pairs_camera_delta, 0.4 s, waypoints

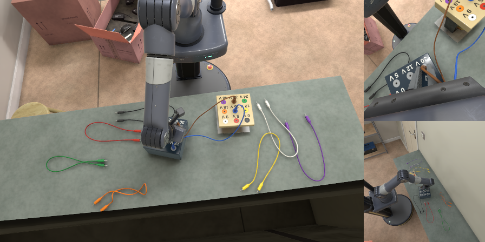R -17 22 911, 28 -10 95, 89 39 -22, 15. Base. Camera 968, -8 -36 -93

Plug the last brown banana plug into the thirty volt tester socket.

position x=+0 y=-2 z=-5 rotation rx=+0.0 ry=-0.1 rz=+0.1 | base forward=+0 left=+0 turn_left=+0.0
